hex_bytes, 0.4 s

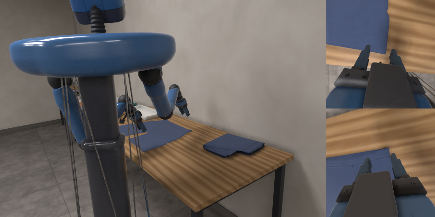R 147 480 1714, 36 91 22, 52 0 -86, 54. L -162 478 1403, 39 89 23, 52 0 -86, 54. Base. Camera 628, -1 24 97, 100 5 0

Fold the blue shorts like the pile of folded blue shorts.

73E8029958008008006CF7337FC9918008008006CF800800800
